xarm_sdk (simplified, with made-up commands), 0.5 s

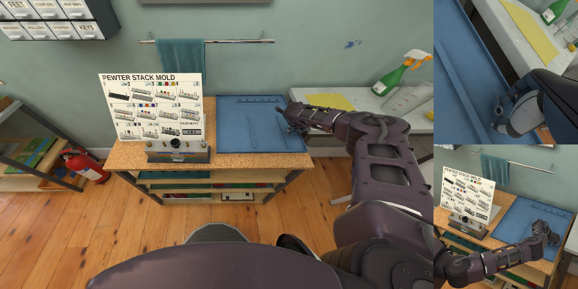R 581 -395 22, -1 0 -100, 41 -91 0, 15, tips 13 20 104, 13 59 105, 5 37 63, -8 34 56, -18 32 50. Base. Camera 124 -5 582, 57 -2 -82, -3 -100 0
arm.set_servo_cartesian([580.6, -395.4, 21.7, -179.8, 0.5, 24.0])
arm.set_gripper_position(157)
arm.move_thumb(12.7, 20.4, 104.1)
arm.move_index(13.1, 58.7, 105.3)
arm.move_middle(4.9, 37.1, 62.7)
arm.move_ring(-7.9, 33.9, 55.9)
arm.move_little(-17.6, 32.4, 50.3)
base.move(0.0, 0.0, 0.0)

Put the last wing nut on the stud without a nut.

arm.set_servo_cartesian([580.5, -395.2, 15.9, -179.8, 0.4, 24.1])
arm.set_gripper_position(114)
arm.move_thumb(12.6, 24.4, 104.1)
arm.move_index(13.1, 54.6, 105.3)
arm.move_middle(4.9, 37.1, 62.8)
arm.move_ring(-7.9, 34.0, 56.1)
arm.move_little(-17.5, 32.9, 50.1)
